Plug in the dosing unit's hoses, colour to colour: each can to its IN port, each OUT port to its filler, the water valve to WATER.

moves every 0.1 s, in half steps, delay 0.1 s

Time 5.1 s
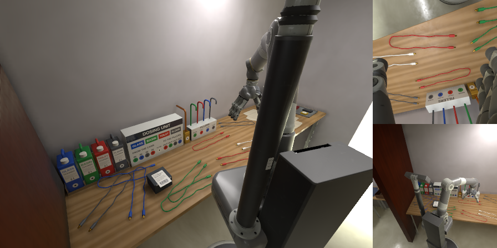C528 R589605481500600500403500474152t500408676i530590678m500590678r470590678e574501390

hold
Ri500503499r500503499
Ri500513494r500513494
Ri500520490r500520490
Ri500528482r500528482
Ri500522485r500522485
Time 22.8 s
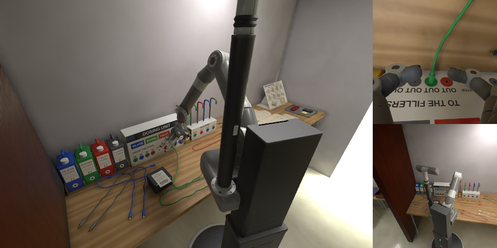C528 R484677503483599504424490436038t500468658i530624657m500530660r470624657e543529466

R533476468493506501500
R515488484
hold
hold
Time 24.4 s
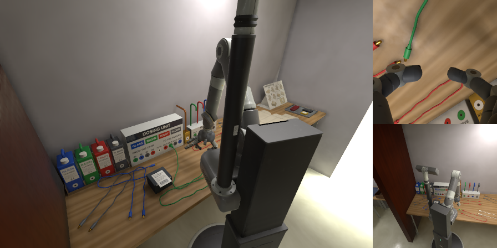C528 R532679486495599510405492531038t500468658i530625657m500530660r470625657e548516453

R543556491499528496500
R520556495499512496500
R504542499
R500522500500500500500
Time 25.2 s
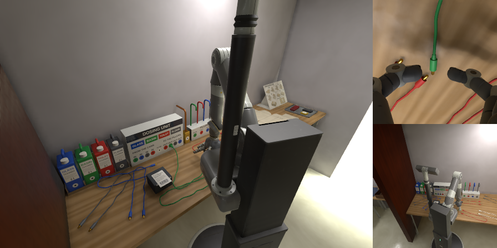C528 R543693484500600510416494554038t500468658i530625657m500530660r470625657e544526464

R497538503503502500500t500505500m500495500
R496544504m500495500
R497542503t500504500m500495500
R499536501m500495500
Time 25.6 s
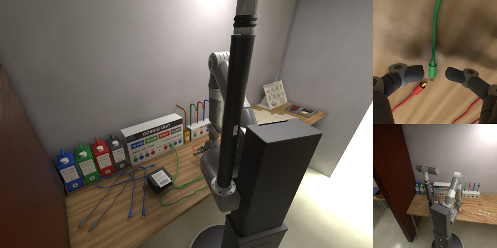C528 R542699484500599511416494554030t500472658i530625657m500525660r470625657e541532469

R499528501t500503500m500495500
R499516501t500503500m500495500
Rt500504500m500495500
Rt500504500m500495500
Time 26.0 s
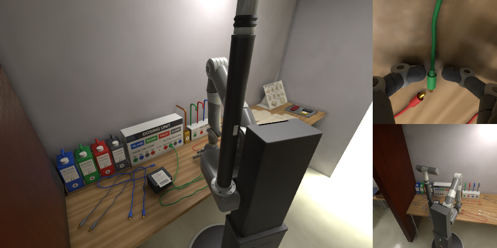C528 R542706485500599511416494554022t500475658i530625657m500520660r470625657e539538473

Rt500504500m500495500
Rt500504500m500495500
Rt500504500m500495500
Rt500505500m500495500
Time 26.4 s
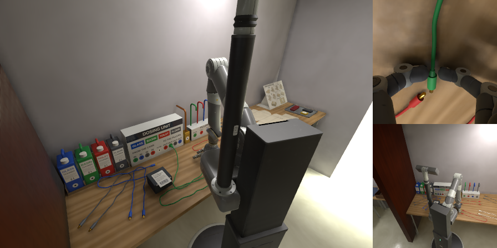C528 R542706485500599511416494554013t500479658i530625657m500515660r470625657e539538473

Rt500505499m500495500
Rt500505499m500495500
Rt500503497i500499501m500494496r500498502
Rt500508495i500495504m500486492r500494505
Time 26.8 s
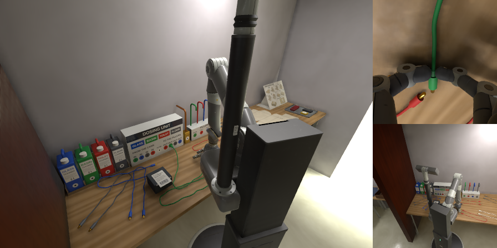C528 R542706485500599511416494554004t500483659i530625657m500510661r470625657e539538473

Rt500513492i500491507m500480487r500493506
Rr500492506
Rt500510495i500492506m500485491r500492506
R500496500t500508496i500492506m500487493r500492506
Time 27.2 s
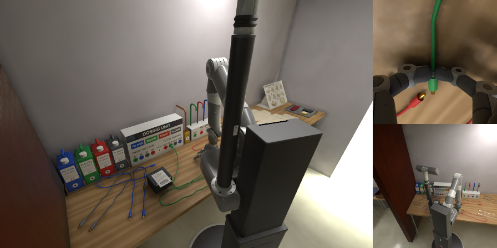C528 R542706485500599511416494554001t500484658i530617663m500508660r470618662e539538473

R500478500i500492505r500492505
R500456500i500492505r500492505
R501436501500498500500t500509495i500492505m500486492r500492505
R498426507500494500500i500492505r500492505
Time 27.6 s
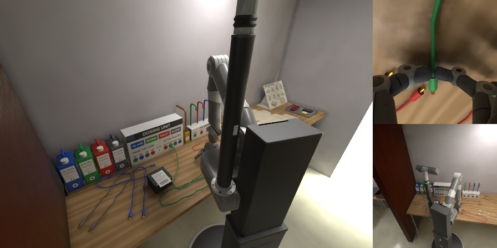C528 R542701485500599511416494554001t500484658i530608669m500509660r470608669e540533470

R494430527500482500500t500510495i500492505m500485491r500492505
R492442545499470499500t500511494i500494503m500482489r500492504
R491458559499460499500t500513492m500480487
R489468566500456500500t500515491m500477485
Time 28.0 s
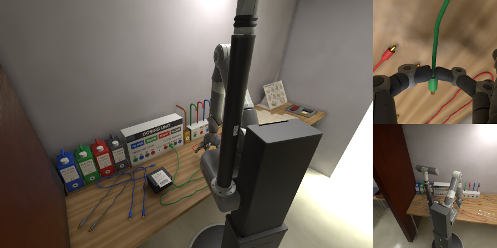C528 R541686490498599511410494542001t500484658i530599675m500509660r470599675e547521459

R489474569500454500500t500516490i500498500m500475483r500498501
R489478569499454501500t500518489i500498501m500473481e550508514
R488488567499454501500t500516490m500475483e545518524
R488500567501454501500t500514492i500501500m500478486r500501499
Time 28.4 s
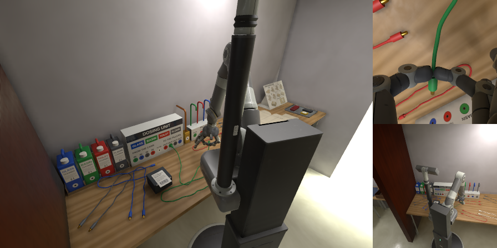C528 R538679505495599509400494508000t500485658i530596676m500508660r470596676e558521461

R489516566501454501500i500503498m500478485r500503498
R489528566500454500500
R489534569500454500500t500515491i500503498m500477484r500503498
R488536567501454501500
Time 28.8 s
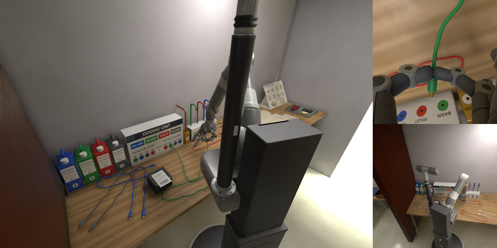C528 R536682520492599507404494472000t500486658i530598675m500508661r470597675e567529470

R487536566501458501500m500475482r500501500
R482536564501464501500t500516490i500499500
R476534560501476501500
R472528552503486500500t500517489i500498501m500473480r500498501
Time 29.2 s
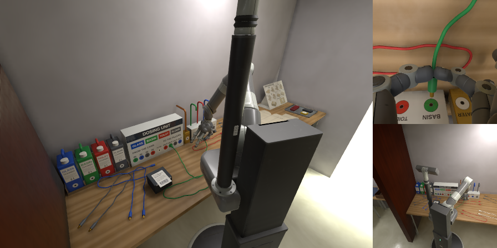C528 R532691535489599503418493443000t500486658i530599674m500508661r470599674e572544480

R472522541t500516490i500498501m500475482r500497501
R477516531t500515491i500497502m500476483r500496502
R488508519500500500500t500513492i500496502m500478486r500496502
R497502506t500510494i500495502m500483489r500495502
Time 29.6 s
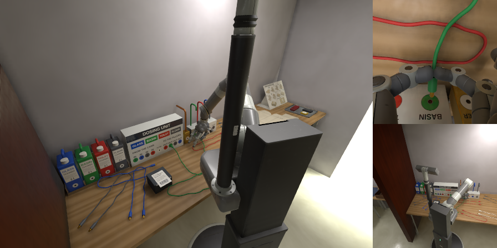C528 R527696544489599503422493438000t500486658i530597675m500508661r470597675e569554486

Rt500509495i500497501m500485491r500497501
Ri500499500r500499500
Ri500501500
R499500501
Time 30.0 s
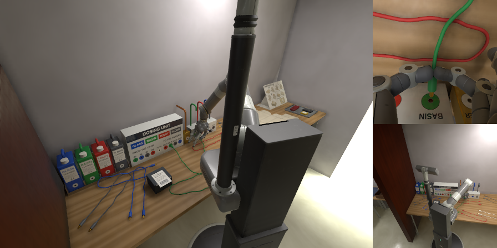C528 R526696545489599503422493438000t500486659i530593677m500508661r470593677e569555486

R497502508504500502500
R494506514507500505500
R494506514
R492504515503500503500
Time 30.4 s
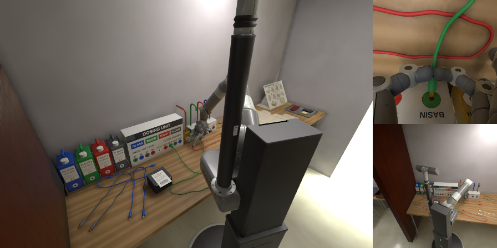C528 R525697547487599506422494438000t500486659i530594677m500508661r470593677e569555487

R489504512
R491502511
R492502510
R494502508
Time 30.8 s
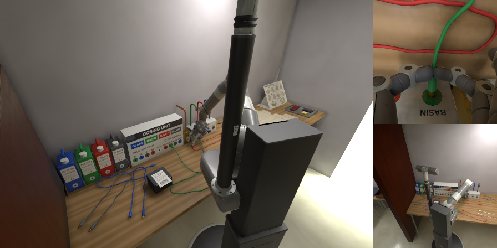C528 R523698550486599506422493437000t500486659i530594677m500508661r470593676e569557488

R497502506
R498500504t500510494i500501500m500484490r500501500
Rt500512493m500481488
Rt500514491m500478485r500501500
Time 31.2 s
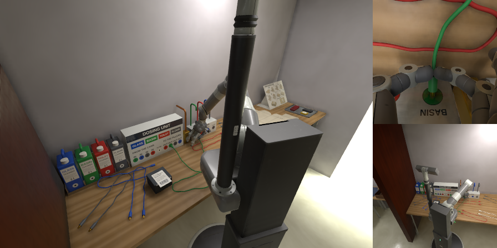C528 R523698551486599506422493437000t500486659i530594676m500508661r470594676e568559488

Rt500515490m500476483
Rt500517489m500474481
Rt500518487m500471478
hold
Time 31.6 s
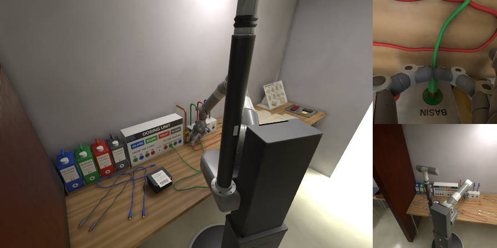C528 R523698551486599506422493437000t500486659i530595676m500508661r470595676e568559488

Rt500518488
hold
hold
R497492503501498501500
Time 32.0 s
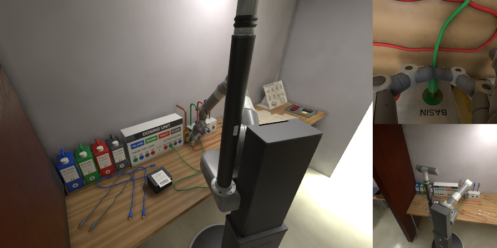C528 R523698551486599506422493437000t500486659i530595676m500508661r470595676e568559488

R496486504501494501500
R493482507501492501500
R491480508504494502500
R487480512504494502500
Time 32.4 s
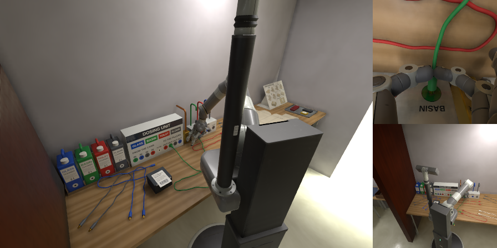C528 R523697551486599506425493435000t500486659i530595676m500508662r470595676e569558488

R482482519503494503500
R481484520503494503500t500520486m500470477
R479484522
R478484523
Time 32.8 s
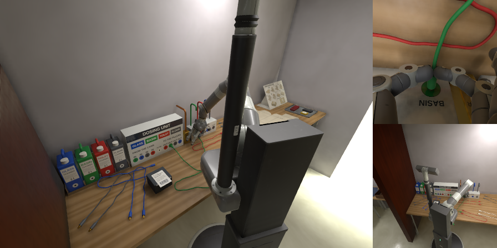C528 R522695552485599506427493432000t500485660i530595677m500508662r470595676e570558488

hold
hold
R476486521
hold
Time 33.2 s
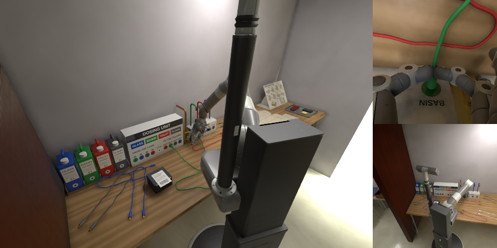C528 R522695552485599505427493433000t500485660i530595677m500508662r470595676e570558488

hold
R475482523
R472480523
R472480523
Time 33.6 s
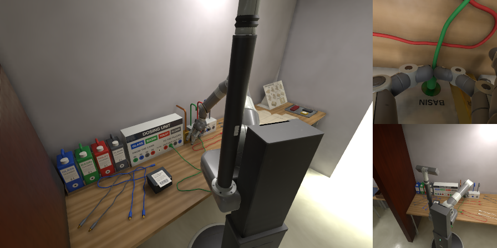C528 R521695552485599506427493433000t500485660i530595677m500508662r470595676e570558488

R478484517506496503500
hold
hold
hold
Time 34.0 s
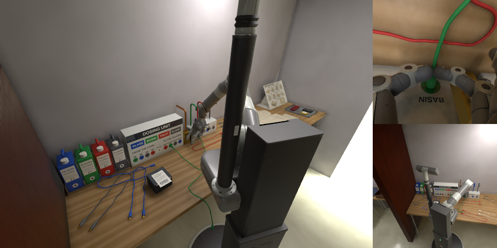C528 R521694552485599505426492433000t500485660i530595677m500508662r470595676e569558488

hold
R484490512
R490492507
R496496501
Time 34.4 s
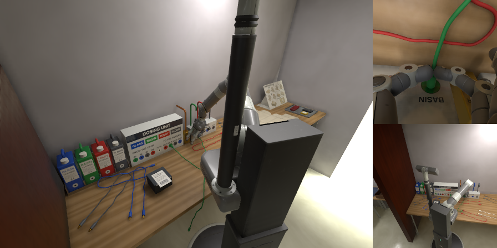C528 R521694552485599506427493432000t500485660i530595677m500508662r470595676e569558488

R502498496
R502498496
hold
R502498496
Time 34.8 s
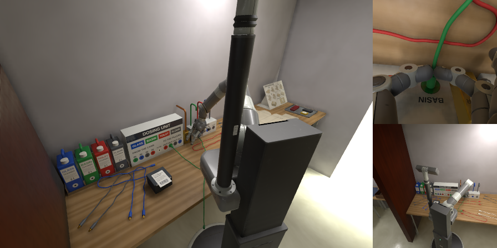C528 R521695552484598507427493432000t500485660i530595677m500508662r470595676e570557487

hold
hold
hold
hold
